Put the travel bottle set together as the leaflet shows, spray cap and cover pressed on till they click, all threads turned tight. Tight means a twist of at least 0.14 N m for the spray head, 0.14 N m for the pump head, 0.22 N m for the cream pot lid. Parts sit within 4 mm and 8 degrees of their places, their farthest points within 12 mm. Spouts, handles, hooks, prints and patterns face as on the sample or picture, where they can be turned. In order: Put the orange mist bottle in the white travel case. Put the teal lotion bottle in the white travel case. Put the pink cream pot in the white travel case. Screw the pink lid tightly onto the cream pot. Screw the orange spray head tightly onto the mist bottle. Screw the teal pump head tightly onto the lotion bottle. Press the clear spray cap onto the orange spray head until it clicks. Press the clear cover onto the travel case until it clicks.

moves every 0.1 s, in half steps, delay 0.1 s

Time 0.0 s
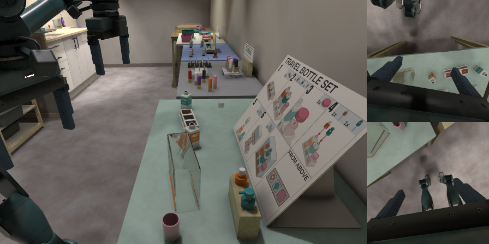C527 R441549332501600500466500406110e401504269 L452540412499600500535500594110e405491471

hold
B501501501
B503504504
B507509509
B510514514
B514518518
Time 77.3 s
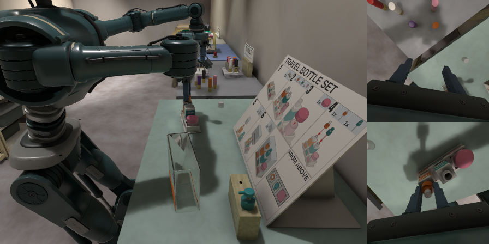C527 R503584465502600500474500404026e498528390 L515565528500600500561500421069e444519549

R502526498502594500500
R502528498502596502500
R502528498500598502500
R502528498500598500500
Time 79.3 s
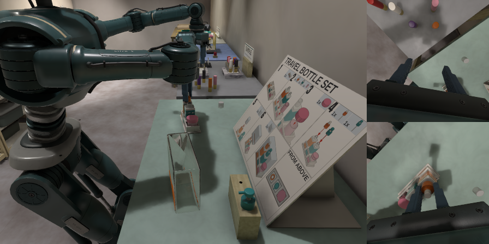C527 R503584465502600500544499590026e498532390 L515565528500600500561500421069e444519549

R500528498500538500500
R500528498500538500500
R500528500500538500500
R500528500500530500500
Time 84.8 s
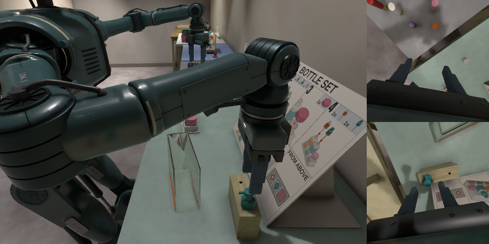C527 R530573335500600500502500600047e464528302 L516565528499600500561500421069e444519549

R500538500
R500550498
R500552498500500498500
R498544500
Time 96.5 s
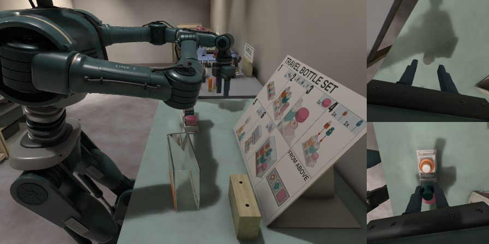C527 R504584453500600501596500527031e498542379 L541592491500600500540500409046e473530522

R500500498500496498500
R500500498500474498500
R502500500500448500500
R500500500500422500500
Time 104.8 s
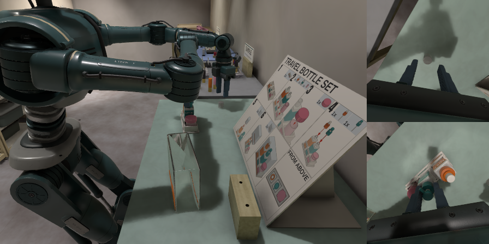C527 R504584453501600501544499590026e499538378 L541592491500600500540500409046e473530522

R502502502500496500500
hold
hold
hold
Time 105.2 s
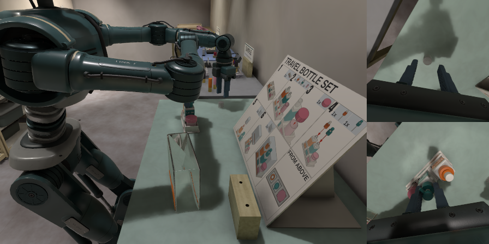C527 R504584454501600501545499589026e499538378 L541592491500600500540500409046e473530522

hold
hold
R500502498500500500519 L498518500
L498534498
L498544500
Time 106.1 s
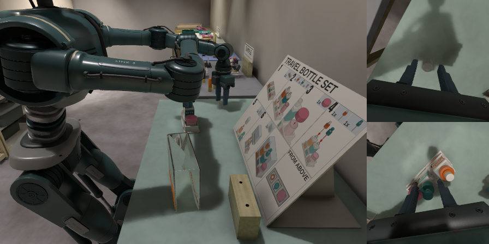C527 R504582453501600501545499589045e500536378 L540603491500600500540500409046e473536521

R498438490500482502537e505462493 L500506500
R500446467500464502500e507458466
R497460444500448500500e507452442 Le500500500
R496474421500440500500e504468418
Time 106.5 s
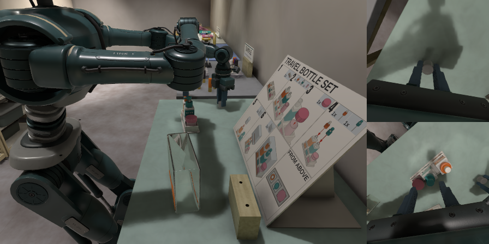C527 R504570448501600501526499597059e501527371 L540604491500600500540500409023e473536520

R496480407500434502500
R494490397500430502500 L498502500500500500496
R493494395500430500500 L500498500
R493498395498430500500 L500482500
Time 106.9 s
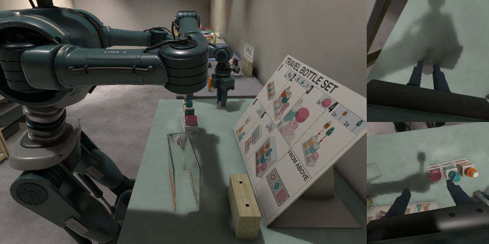C527 R502566428500600502476498597082e499526350 L540604491500600500540500409023e472536521

R495500395498430500500 L498462498
R495502395498432502500 L484442491500504500500
R493502395498432502500 L470430482500508500500
R493500395500430500500 L453428471500510500500e482464530
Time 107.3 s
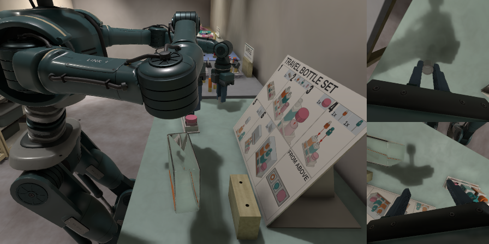C527 R501566408500600501436499577082e493527334 L539597490500600500539500408023e472533523

R493502395500430500500 L439432461500510500500e482460530
R493502395500430500500 L432436455500510502500
R494502397498432500500 L429442451500510502500
R495504403498434500500 L428450447500510502500
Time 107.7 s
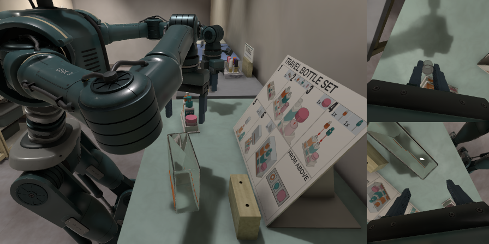C527 R500567385500600501406499535082e479528314 L527582482500600500532500405023e468525529

R495508413498438500500 L426460447500510502500
R498508437500450500500 L426474447500512502500
R498510462500466502500 L429486451500512500500
R501506484498482500500 L444496462498508500500
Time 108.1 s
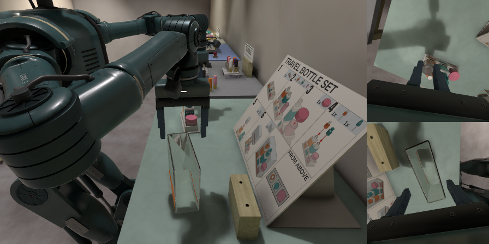C527 R499568367500600500400500492082e464528302 L511573471500600501525501403023e466521531

L462502475498506502500e500494500
R500500500500500500500 L481504487
hold
L500502500500500500500
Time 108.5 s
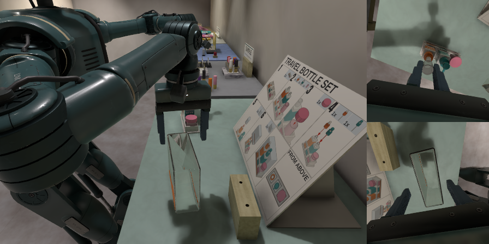C527 R499569365500600500401500484082e462528301 L502572465500600500520500402023e466520531

hold
L500502500
L502506500
L502510500
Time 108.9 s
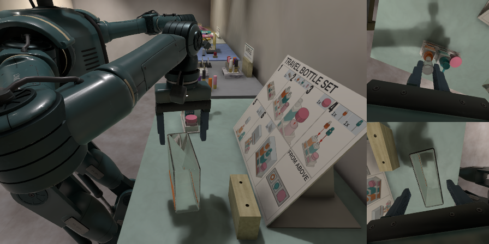C527 R499569365500600500401500484082e462528301 L502573465500600500520500402023e466521531

L504510499
L504510499
L502510500
L502512500
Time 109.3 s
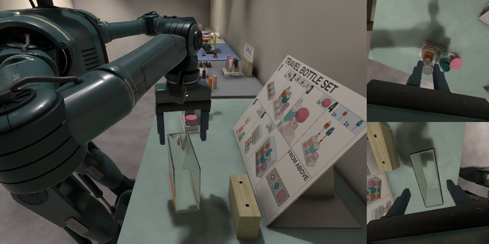C527 R499569365500600500401500484082e462528301 L503575465500600500520500402023e466522530

L502512500
L500510500
L500510500
L500512500
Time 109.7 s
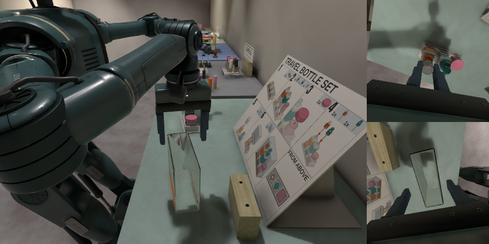C527 R499569365500600500401500484082e462528301 L503577465500600500520500402023e466523530

L500512500
L500510500
L500510500
L500512500
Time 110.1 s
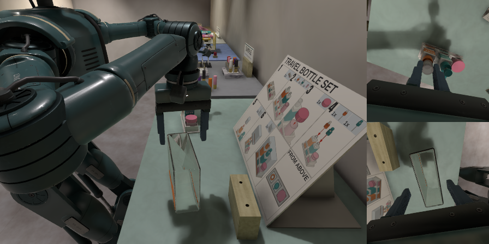C527 R499569365500600500401500484082e462528301 L503579465500600500520500402023e466524530

L500500500
hold
hold
hold
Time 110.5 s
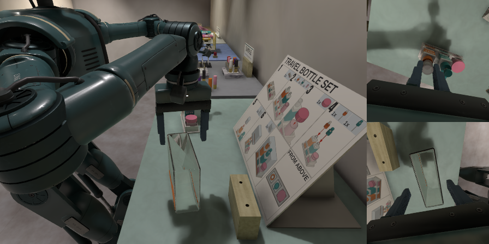C527 R499569365500600500401500484082e462528301 L503579465500600500520500402023e466524530

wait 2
L498504500
L498510500
L500514500
L498518498
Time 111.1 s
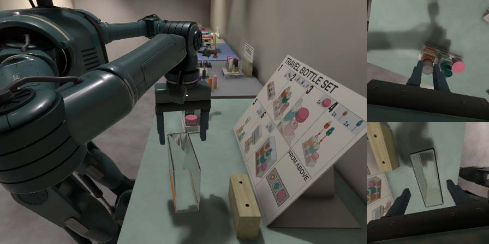C527 R499569365500600500401500484082e462528301 L503580465500600500520500402023e466524531

L500516500
L500522500
L500526500
L500530500
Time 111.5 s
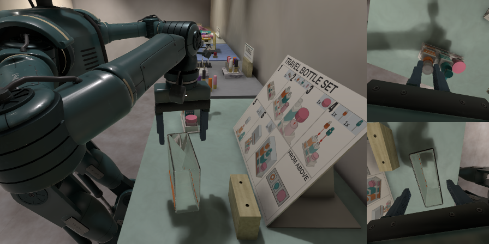C527 R498569365500600500401500484082e462528301 L503581465500600500520500402023e466525531

hold
hold
L500536500501500504504
L498538500
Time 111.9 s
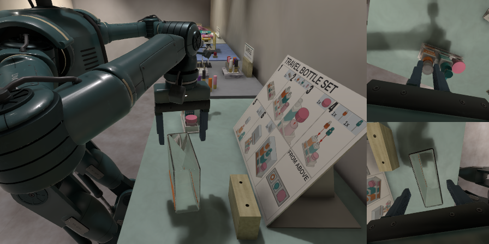C527 R498569365500600500401500484082e462528301 L503581465500600500520500402023e467525530

L498540500
L498538500498500502500
hold
hold
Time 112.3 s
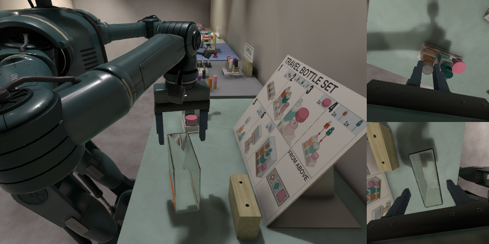C527 R498569365500600500401500484082e462528301 L503581465500600500520500402023e466525530

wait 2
R503520504 L498524500
R501540504 L498512500500500502513
R500550502 L498510500
R500552500 L500508500
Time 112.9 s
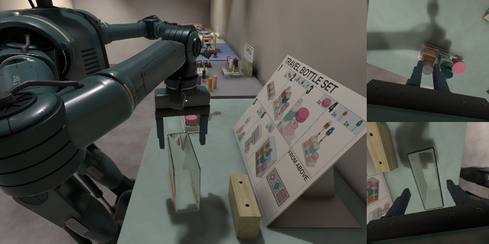C527 R498573365500600500401500484082e461529300 L503581465500600500520500402024e466526530

R498544500
R498532500500498500471 L500494500
R500518500 L500480500
L500462502
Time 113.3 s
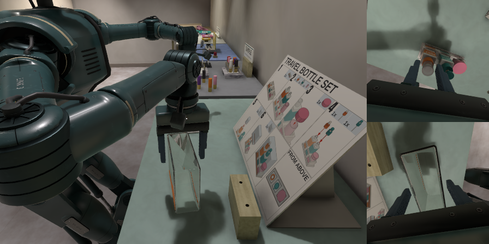C527 R498582365499600500401499484076e461532300 L503582465499600500520500402036e466526530

L498452511
L493452526
L487466549
L484484571e451488549
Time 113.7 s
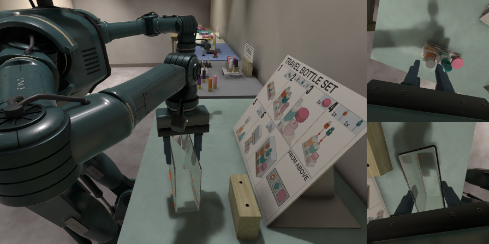C527 R498583365499600500401499483057e461532300 L502571469500600500520500402036e463521535

R500500500500500500494 L479502590500500502500
R500498500 L477512598
R500480500 L476520603
R499460504 L475522601
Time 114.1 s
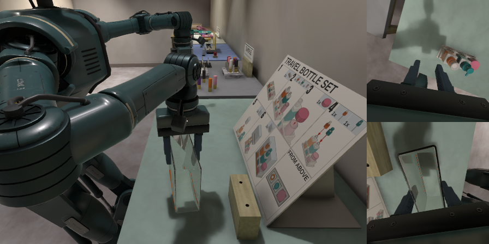C527 R498583365499600500401499483056e460532300 L498571486499600500520500402036e452522544

R496448519500502500500 L476522596
R491444538 L479522588
R486446564500502500500 L487522566
R480452586e574488555 L492522540
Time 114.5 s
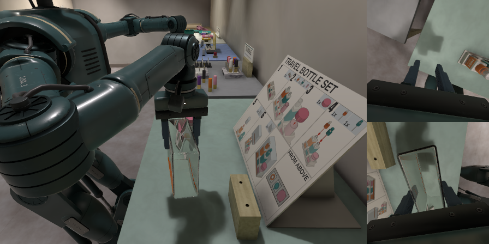C527 R497571371500600500401500484056e468530305 L493576508499600500520500402036e433525554

R478460596500502500500e581484569 L496514519
R475464601500502500500e581474580
R476470603500502500500e574464585 Le500506502
R476472603500502500500e565454589
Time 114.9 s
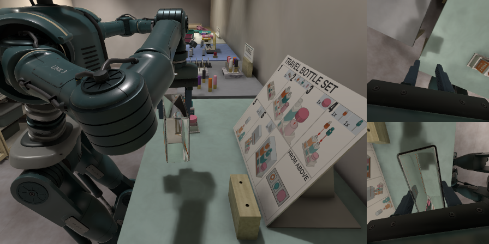C527 R492563392500600499401500486056e486524322 L492579512499600500520500402036e431526555

R476472605502504500500e554446595
R474474603e546460599
R474476603e539472604
R476476603500502500500e530470608
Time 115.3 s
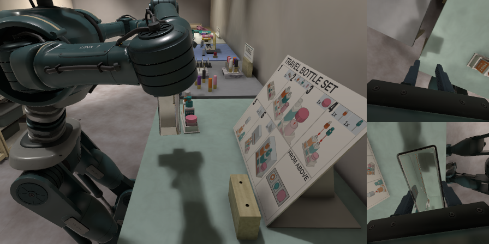C527 R486557414500600499401500488056e496515344 L492579512499600500520500402036e431525555

R474476605
R474476603502502500500
R477478598502502500500
R477482590502502500500
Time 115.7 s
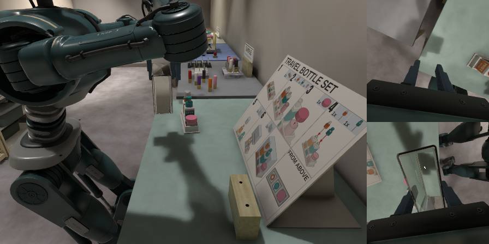C527 R481552437500600499401500490056e499509368 L492579512499600500520500402036e431526555

R481492569
R489498547
R496500523
R499500506500502500500
